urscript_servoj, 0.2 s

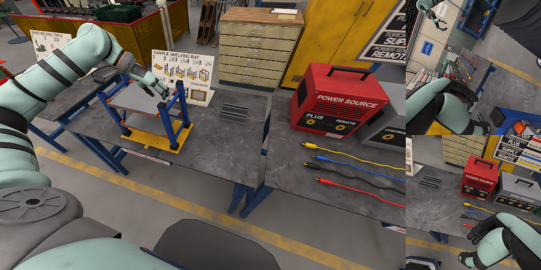R joints 101 121 -64 129 -89 101 -145, 304 -316 1206, -24 44 -86, 86 -31 -40, 24, tips 13 21 105, 18 58 105, 4 58 105. L joints 44 81 -23 96 148 -90 -48, 472 325 1083, 28 -8 -96, 4 100 -7, 39, tips 13 -13 105, 18 -64 105, 4 -65 106. Torso joints 271. Base. Head 19 46. Camera 117 27 1393, 59 23 -78, 33 -94 -3
servoj([1.7578, 2.1074, -1.1168, 2.2556, -1.5603, 1.7557, -2.5343]) # right
rq_move(179) # right
set_thumb([0.013, 0.021, 0.105]) # right
set_index([0.018, 0.058, 0.105]) # right
set_middle([0.004, 0.058, 0.105]) # right
servoj([0.7706, 1.4191, -0.3928, 1.6796, 2.5786, -1.5644, -0.8401]) # left
rq_move(133) # left
set_thumb([0.013, -0.013, 0.105]) # left
set_index([0.018, -0.064, 0.105]) # left
set_middle([0.004, -0.065, 0.106]) # left
set_torso([0.271])
set_base([0.000, 0.000, 0.0000])
set_head([0.3336, 0.8003])

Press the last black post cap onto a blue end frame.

servoj([1.7579, 2.1087, -1.1171, 2.2559, -1.5597, 1.7553, -2.5353]) # right
set_thumb([0.013, 0.021, 0.104]) # right
set_index([0.017, 0.058, 0.105]) # right
set_middle([0.004, 0.058, 0.104]) # right
servoj([0.8158, 1.4330, -0.3974, 1.6710, 2.6116, -1.5986, -0.8051]) # left
rq_move(112) # left
set_thumb([0.013, -0.010, 0.105]) # left
set_index([0.018, -0.068, 0.105]) # left
set_middle([0.004, -0.069, 0.106]) # left
set_base([0.000, 0.000, 0.0001])
